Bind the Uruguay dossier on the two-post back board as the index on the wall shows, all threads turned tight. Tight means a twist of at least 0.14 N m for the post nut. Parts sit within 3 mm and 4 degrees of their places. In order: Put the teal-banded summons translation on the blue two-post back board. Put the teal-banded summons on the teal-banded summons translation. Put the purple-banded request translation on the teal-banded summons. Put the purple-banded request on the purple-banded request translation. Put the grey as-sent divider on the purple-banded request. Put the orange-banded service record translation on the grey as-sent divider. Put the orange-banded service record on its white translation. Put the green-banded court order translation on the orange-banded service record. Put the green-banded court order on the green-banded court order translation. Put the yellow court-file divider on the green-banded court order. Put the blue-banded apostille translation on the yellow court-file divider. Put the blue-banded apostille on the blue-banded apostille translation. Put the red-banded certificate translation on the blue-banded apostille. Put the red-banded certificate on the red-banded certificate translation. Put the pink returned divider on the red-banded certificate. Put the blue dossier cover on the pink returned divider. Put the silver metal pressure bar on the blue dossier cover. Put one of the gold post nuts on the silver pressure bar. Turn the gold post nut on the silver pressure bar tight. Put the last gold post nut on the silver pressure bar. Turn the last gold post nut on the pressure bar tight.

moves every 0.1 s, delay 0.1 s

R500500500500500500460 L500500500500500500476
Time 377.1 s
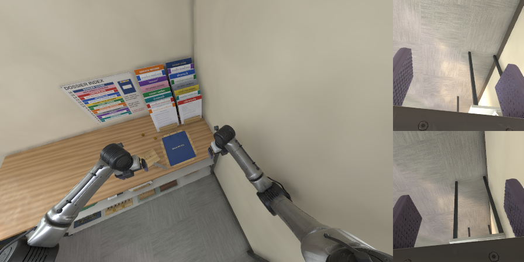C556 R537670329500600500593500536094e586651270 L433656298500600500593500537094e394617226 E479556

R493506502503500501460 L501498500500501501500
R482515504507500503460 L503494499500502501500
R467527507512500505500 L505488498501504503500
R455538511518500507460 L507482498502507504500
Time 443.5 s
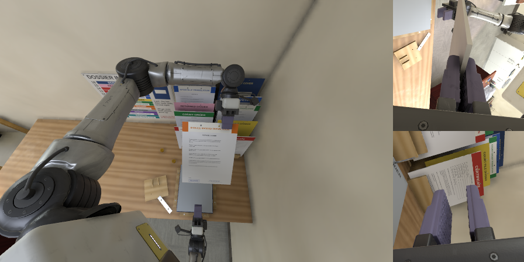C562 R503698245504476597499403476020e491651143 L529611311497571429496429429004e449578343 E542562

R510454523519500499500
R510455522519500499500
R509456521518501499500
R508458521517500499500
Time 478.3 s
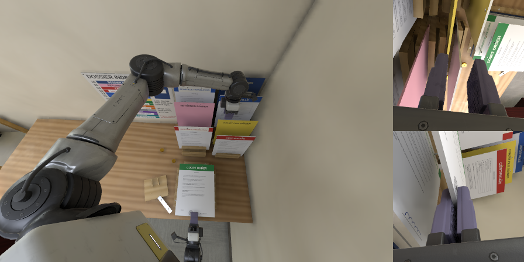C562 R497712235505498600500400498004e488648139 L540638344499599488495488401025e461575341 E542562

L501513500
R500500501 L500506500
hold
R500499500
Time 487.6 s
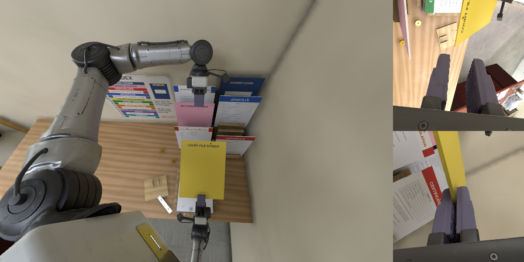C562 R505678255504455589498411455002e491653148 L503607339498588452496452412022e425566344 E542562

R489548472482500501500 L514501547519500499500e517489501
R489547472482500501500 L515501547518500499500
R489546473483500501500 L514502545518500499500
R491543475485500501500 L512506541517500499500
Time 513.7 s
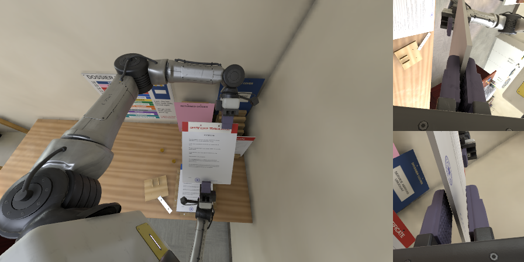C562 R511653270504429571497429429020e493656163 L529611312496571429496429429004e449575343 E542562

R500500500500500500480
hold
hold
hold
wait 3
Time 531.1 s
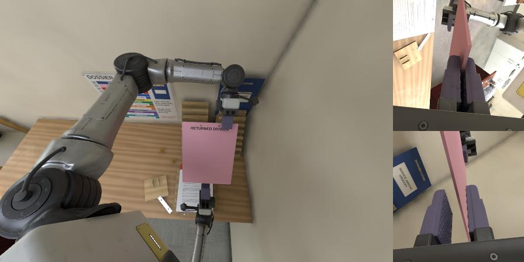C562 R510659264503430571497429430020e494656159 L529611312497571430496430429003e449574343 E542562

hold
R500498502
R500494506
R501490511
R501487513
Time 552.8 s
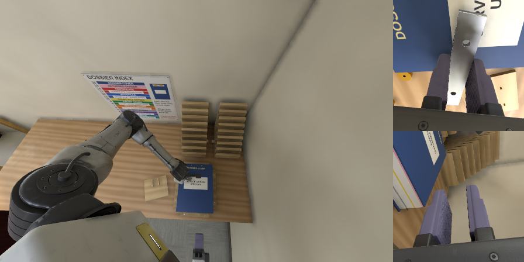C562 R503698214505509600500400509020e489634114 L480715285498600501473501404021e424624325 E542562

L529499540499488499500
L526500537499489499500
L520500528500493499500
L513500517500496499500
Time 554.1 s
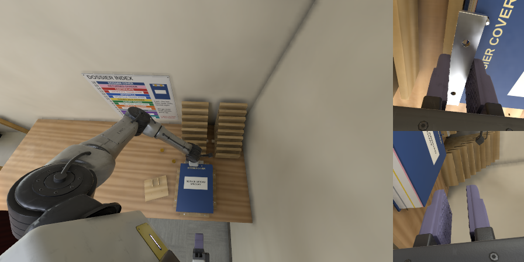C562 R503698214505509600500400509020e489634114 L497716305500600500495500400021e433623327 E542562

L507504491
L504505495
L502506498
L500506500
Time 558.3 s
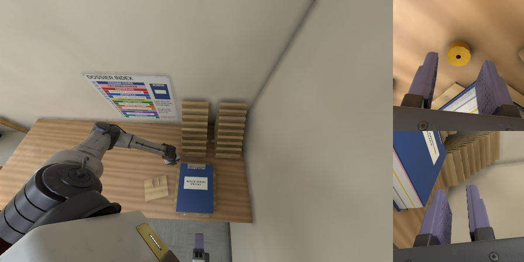C562 R503698214505509600500400509020e489634114 L460731312500600500590500544044e400629312 E542562

L498514502500501500500
L500510501
L500505501500500500460
L500502500500500500460
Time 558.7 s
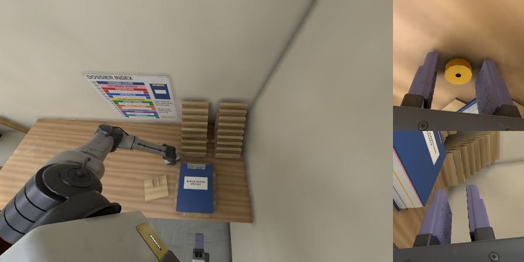C562 R503698214505509600500400509020e489634114 L459736313500600500591500542044e402631311 E542562

L500501500500500500460
L500500500
L500500500500500500466
hold
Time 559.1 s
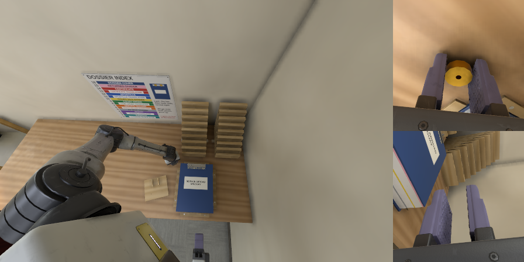C562 R503698214505509600500400509020e489634114 L459736313500600500591500542027e402632311 E542562

L500498500
L500492500
L500484500500499500500
L501471500500495500500
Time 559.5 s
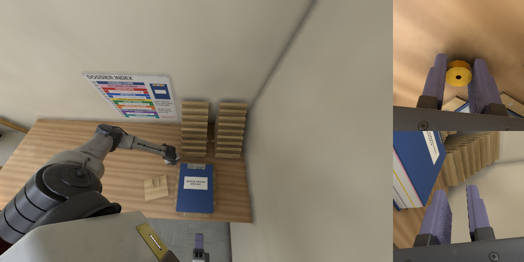C562 R503698214505509600500400509020e489634114 L459735313500600500591500542027e402631311 E542562

L504461499500491500500e486481509
L511461497500483500500e491486507
L522467494500476500500e499496503
L534478488500472500500
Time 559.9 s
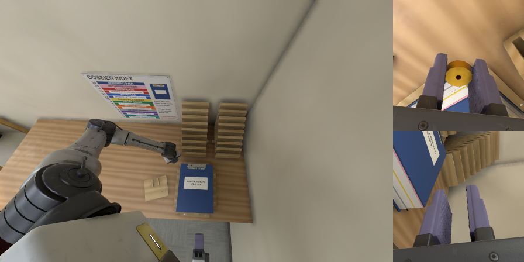C562 R503698215505509600500400509020e489634114 L463719312500600500581500559027e397625314 E542562

L544488486500471500500
L546495485500473500500
L543498486500476500500
L532500489500484500500
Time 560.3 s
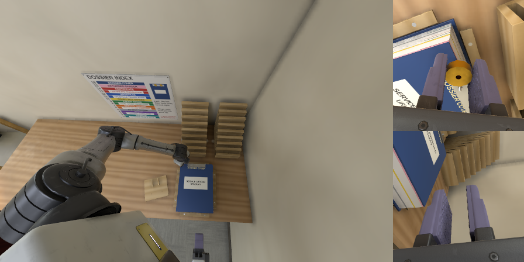C562 R503698214505509600500400509020e489634114 L481714306500600500550500587027e404632311 E542562

L521501493500491500500e514517486
L510500497e506511489
L502501499500499500500
hold
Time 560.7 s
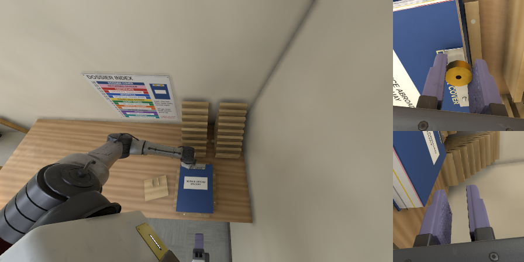C562 R503698214505509600500400509020e489634114 L488714303500600500539500592027e412640306 E542562

R500500501
hold
hold
L503501499
L505502498e503507493
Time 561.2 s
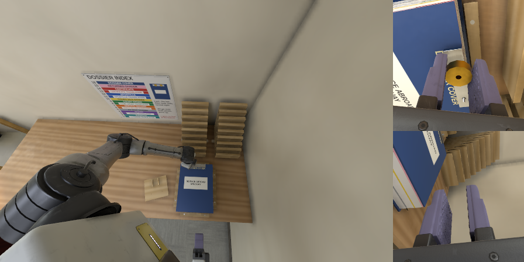C562 R503698215505509600500400509020e489634114 L488714303500600500539500592027e411640305 E542562

L507504496e505510489
L507507495e506509489
L506507498e506506492
L503506500e504504496
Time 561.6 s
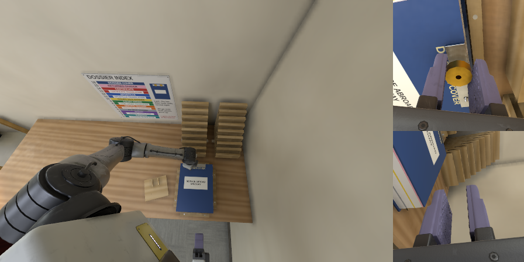C562 R503698214505509600500400509020e489634114 L491716302500600500539500592027e414643302 E542562

L501504500e502502499
L500503500500504500500
L501501500500523500500
L501500500500544500500
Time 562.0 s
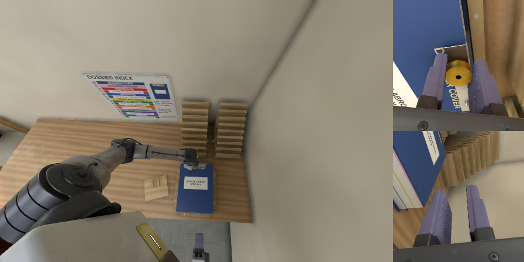C562 R503698215505509600500400509020e489634114 L492718302500600500539500592027e415644301 E542562

L501500500500554499500e506485522
L501500500500556500500
L501500500500556500500
L501500500500556500500
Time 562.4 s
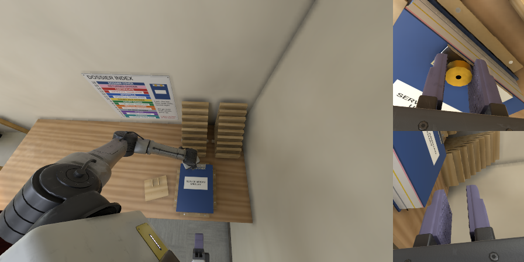C562 R503698215505509600500400509020e489634114 L491718302500600500591500541027e417639309 E542562

L501500500500556500500e510485519
L501500500500555500500
L501500500500556500500
L501500500500556500500
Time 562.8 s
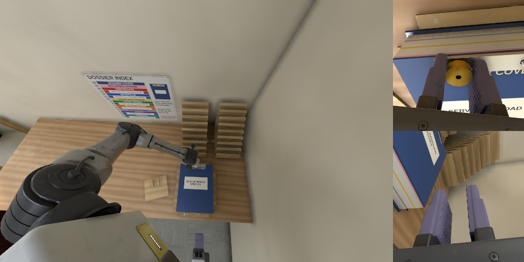C562 R503698215505509600500400509020e489634114 L491718302500600500591500459027e421633316 E542562

L501500500500556500500e513486515
L501500500500556500500
L501500500500555500500
L501500500500555500500e515486513
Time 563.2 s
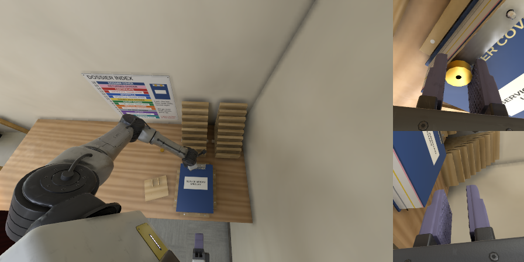C562 R503698215505509600500400509020e489634114 L491718302500600500540500408027e426627322 E542562

L501500500500556500500
L501500500500556500500
L501500500500556500500
L501500500500556500500e520485510
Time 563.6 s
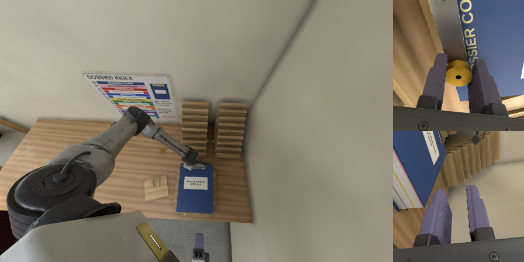C562 R503698215505509600500400509020e489634114 L491718302500600500450500413027e432621327 E542562

L501500500500556500500
L501500500500555500500
L501500500500555500500
L501500500500556500500e517489505
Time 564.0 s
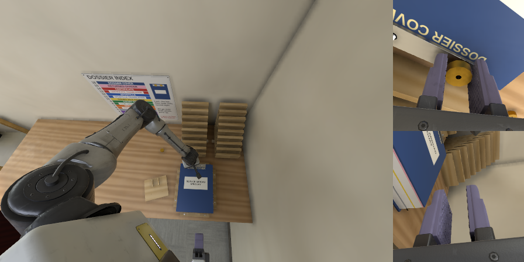C562 R503698215505509600500400509020e489634114 L491718302500600500402500479027e441615331 E542562

L501500500500556500500e508496502
L501500500500555500500e501500500
L501500500500555500500e500501499
L501500500500556500500e500501499
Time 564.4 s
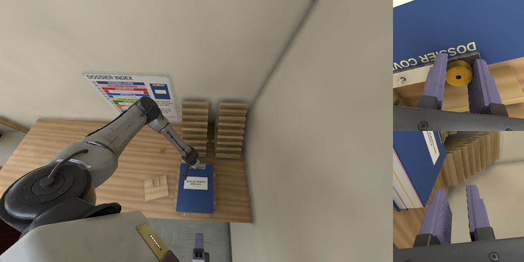C562 R503698215505509600500400509020e489634114 L492718302500600500419500559027e445612333 E542562

L501500500500556500500e499502499
L501500500500556500500e505498501
L501500500500556500500
L501500500500553500500
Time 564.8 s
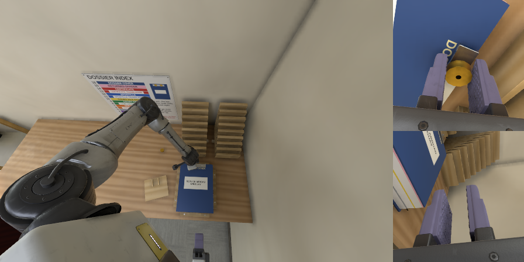C562 R503698215505509600500400509020e489634114 L492718302500600500489500599027e445612333 E542562

L501500500500540500500
L501500500500526500500
L501500500500513500500
hold
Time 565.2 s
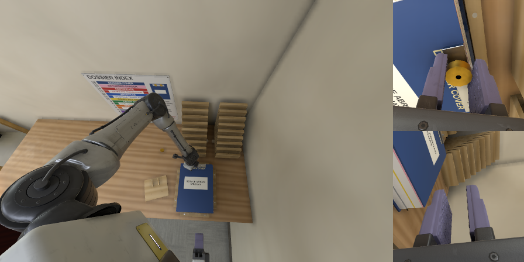C562 R503698215505509600500400509020e489634114 L492718302500600500548500588027e453607334 E542562

hold
L501500500500499500510
L501500500500500500507
hold
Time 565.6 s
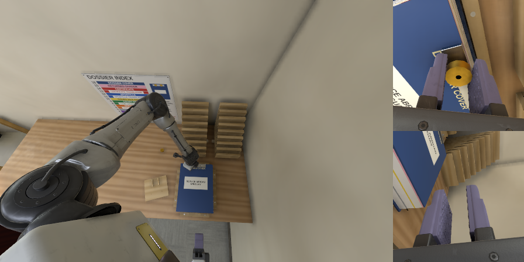C562 R503698215505509600500400509020e489634114 L492718302500600500551500586028e454607334 E542562

hold
L499500500500496500500
L499500500500476500500
L499500500500455500500
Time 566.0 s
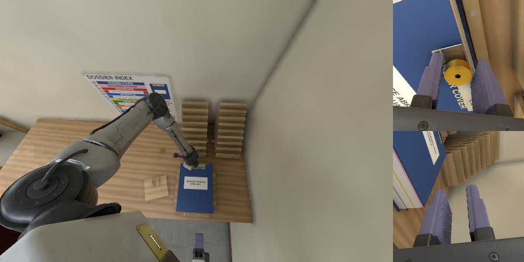C562 R503698215505509600500400509020e489634114 L492718302500600500550500587034e454607334 E542562

L498500499500446500500
L499500500500445500500
L500500500500445500500
L500500500501444500500
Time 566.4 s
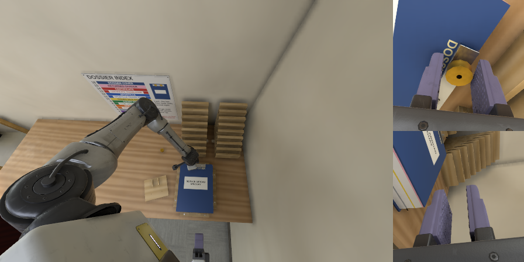C562 R503698215505509600500400509020e489634114 L492718302500600500468500595034e443613332 E542562

L500500500501444500500
L500501500500445500500
L500501501500445500500
L500500500500445500500
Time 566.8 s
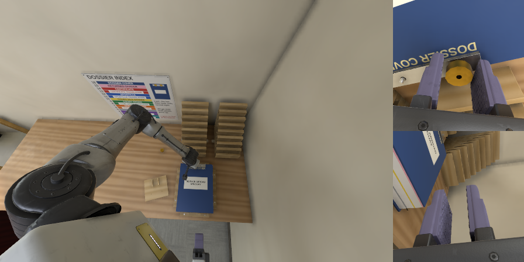C562 R503698215505509600500400509020e489634114 L492718302500600500408500540034e434620328 E542562

L500500499500444500500
L500500499501444500500
L500500500501445500500
L500500500500445500500e489511489
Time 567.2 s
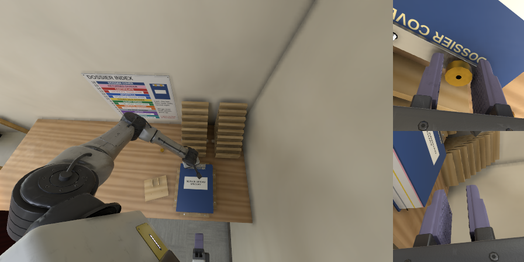C562 R503698215505509600500400509020e489634114 L492718302500600500405500468034e427627323 E542562

L500500500500444500500
L500500500500444500500
L500501499500444500500
L500501500501445500500
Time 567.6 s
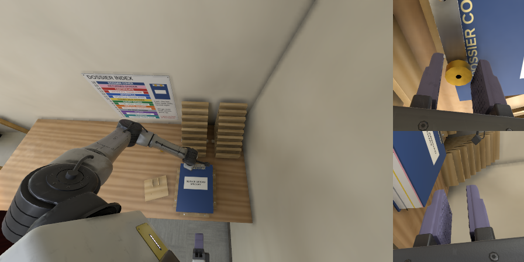C562 R503698215505509600500400509020e489634114 L491718302500600500470499405034e422632318 E542562

L500500500501445500500
L500500500500444500500e492512484
L500500500500444500500
L501500500500445500500
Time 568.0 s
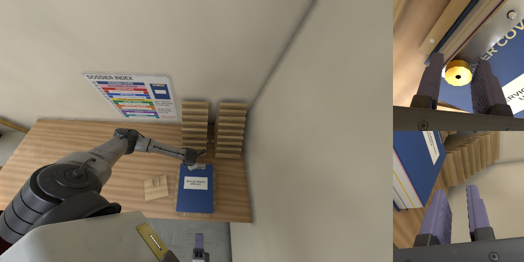C562 R503698215505509600500400509020e489634114 L491718302500600500551500414034e418638310 E542562

L500500499500445500500
L500500500501444500500
L500500500501444500500e495513478
L500500500500445500500
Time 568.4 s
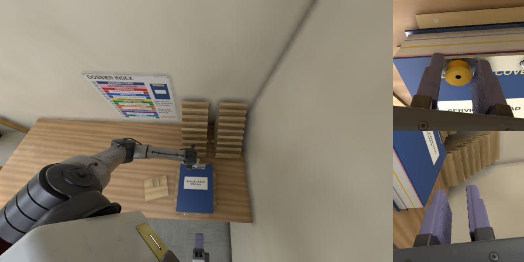C562 R503698215505509600500400509020e489634114 L491718302500600500595500470034e415644301 E542562

L500500500500445500500
L500501499500448500500
L500501499501467500500
L500500500501487500466
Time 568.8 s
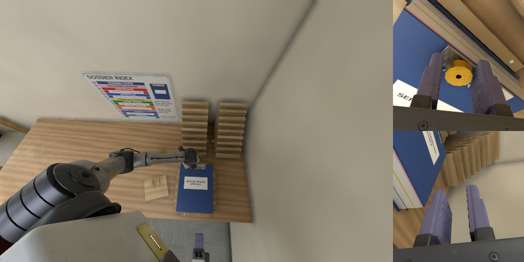C562 R503698214505509600500400509020e489634114 L491718302500600499584500554034e414650290 E542562

L500499502501494500500
L500499501500493500500
hold
hold
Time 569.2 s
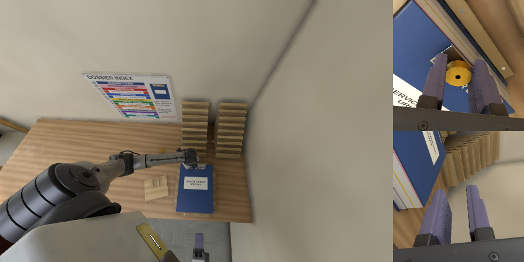C562 R503698215505509600500400509020e489634114 L491718302500600500577500564026e414651287 E542562

L501500499500500500500
hold
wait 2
L501500499500523500500e499492516
L501501499500546500500
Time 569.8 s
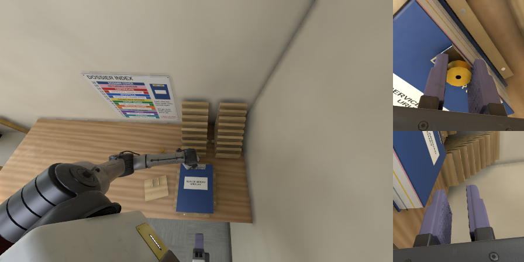C562 R503698215505509600500400509020e489634114 L491718302500600500577500564025e414652287 E542562

L501501499500556500500
L501500499500556500500
L501501499500556500500
L500501499500556500500e505484526
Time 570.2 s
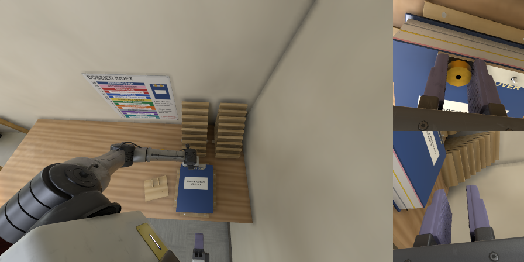C562 R503698215505509600500400509020e489634114 L491718302500600500600500504025e414646298 E542562

L500501499500556500500
L500501499500556500500
L500501499500555500500
L500501499500555500500
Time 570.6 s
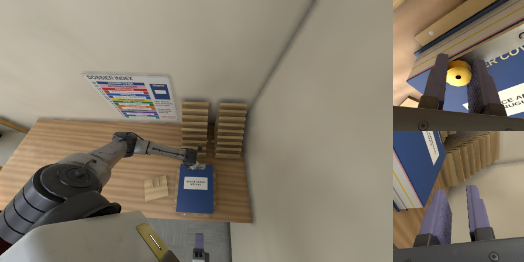C562 R503698215505509600500400509020e489634114 L492718302500600500562500421025e417639308 E542562

L500501499500556500500
L500501500500556500500
L500501500500556500500e512485518
L500501500500556500500
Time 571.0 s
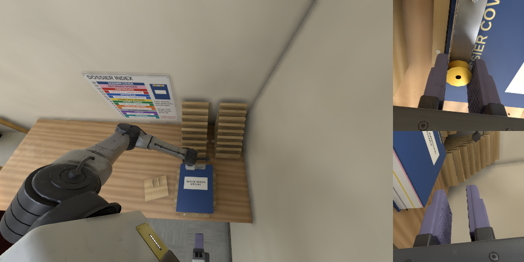C562 R503698215505509600500400509020e489634114 L492718302500600500483500401025e421634315 E542562

L500501500500556500500
L500501500500555500500
L500501500500555500500
L500501500500556500500
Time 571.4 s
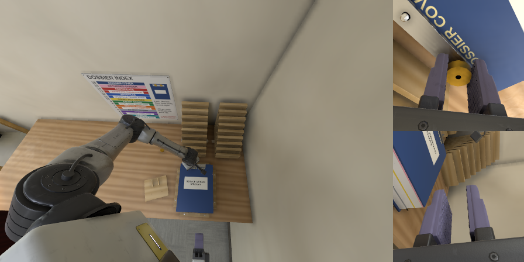C562 R503698215505509600500400509020e489634114 L492718302500600500416500446025e426628322 E542562

L500501501500556500500
L500501501500556500500e517485512
L500501501500556500500
L500501501500556500500
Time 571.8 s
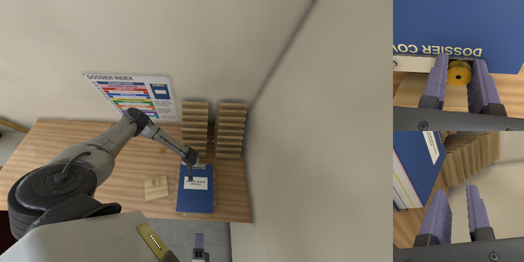C562 R503698214505509600500400509020e489634114 L491718302500600500404500527025e432622327 E542562

L501501500500556500500
L501501500500555500500
L501501500500555500500
L501501500500556500500e526483508
